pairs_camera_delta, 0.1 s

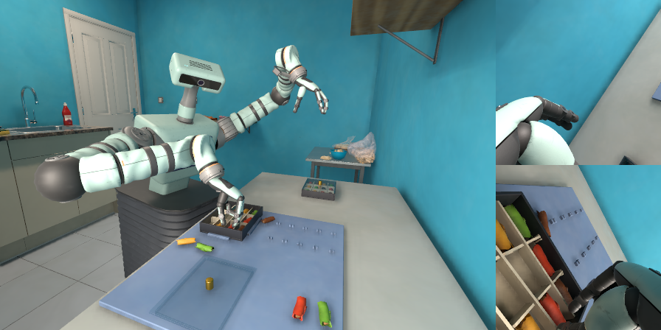R -46 145 609, -9 100 2, 94 9 -32, 8, tips 13 24 105, 13 52 106, 6 37 57. L 209 -187 825, -2 97 24, -82 -15 55, 81, tips 13 10 103, 18 -89 104, 3 -90 105. Camera 329, 2 -97 -24

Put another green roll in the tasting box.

R: position x=+0 y=-1 z=+0 grip=+4 thumb thumb_x=+0 thumb_y=-3 thumb_z=+0 index index_x=+0 index_y=+4 index_z=+0 middle middle_x=+0 middle_y=+0 middle_z=+1 | L: position x=+0 y=+0 z=+0
